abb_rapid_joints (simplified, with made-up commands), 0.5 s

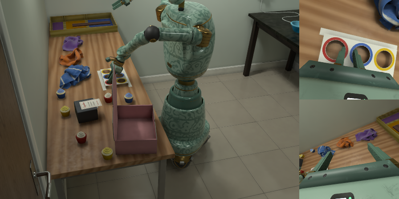R joints 88 128 -53 141 96 -60 -113, 366 -487 354, 84 -22 -50, -32 -94 -12, 110. L joints 113 -9 -137 78 -115 45 80, 589 -43 21, 49 -9 -86, -18 -98 0, 23. Torso joints 278. Base. Camera 1173 1699 1083, -38 -74 -56, -89 45 1
T_ROB_R: MoveAbsJ [88.1,127.6,-53.0,140.8,95.7,-60.5,-113.2], v10, fine, tool0;
T_ROB_R: g_MoveTo 110.0;
T_ROB_L: MoveAbsJ [113.3,-8.9,-137.5,78.4,-114.6,45.0,79.5], v10, fine, tool0;
T_ROB_L: g_MoveTo 23.3;
Set_torso [278.2];
Set_base [0.0,0.0,0.0];

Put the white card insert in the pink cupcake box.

T_ROB_L: MoveAbsJ [113.4,-8.8,-137.5,78.8,-115.4,44.9,80.4], v10, fine, tool0;
T_ROB_L: g_MoveTo 16.5;
